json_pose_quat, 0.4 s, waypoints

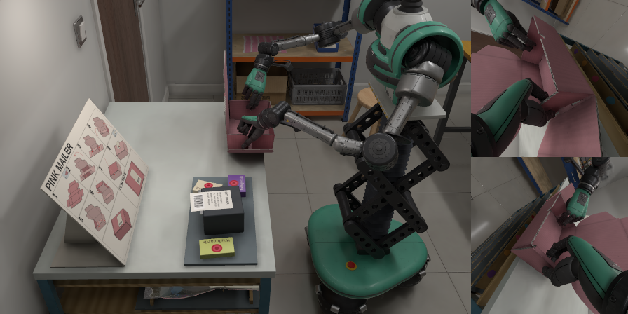R 514 -115 58, 38 -6 -92, 6 100 -4, 9, tips 16 37 123, 23 61 124, 6 61 123, -11 43 56, -22 42 51. L 539 107 26, 50 10 -86, -19 98 1, 0, tips 11 -37 124, 24 -48 125, 7 -49 122, -10 -43 56, -22 -42 51. Base. Camera 575 1402 901, 0 -81 -58, -100 0 0
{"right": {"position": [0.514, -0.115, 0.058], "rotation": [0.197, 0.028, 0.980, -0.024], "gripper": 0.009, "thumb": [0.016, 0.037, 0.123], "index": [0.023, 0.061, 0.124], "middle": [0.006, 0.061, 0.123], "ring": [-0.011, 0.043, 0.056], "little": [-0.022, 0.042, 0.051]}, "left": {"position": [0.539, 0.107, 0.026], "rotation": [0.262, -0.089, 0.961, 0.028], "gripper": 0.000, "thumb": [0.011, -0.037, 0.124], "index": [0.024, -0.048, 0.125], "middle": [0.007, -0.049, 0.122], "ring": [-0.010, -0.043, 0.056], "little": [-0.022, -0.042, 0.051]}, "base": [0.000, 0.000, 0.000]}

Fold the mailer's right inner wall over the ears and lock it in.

{"right": {"position": [0.515, -0.113, 0.056], "rotation": [0.137, 0.020, 0.988, -0.067], "gripper": 0.000, "thumb": [0.023, 0.068, 0.106], "index": [0.021, 0.048, 0.119], "middle": [0.005, 0.048, 0.117]}, "left": {"position": [0.540, 0.106, 0.023], "rotation": [0.259, -0.087, 0.962, 0.028], "thumb": [0.016, -0.074, 0.105], "index": [0.017, -0.030, 0.116], "middle": [0.004, -0.037, 0.115], "little": [-0.021, -0.041, 0.051]}}
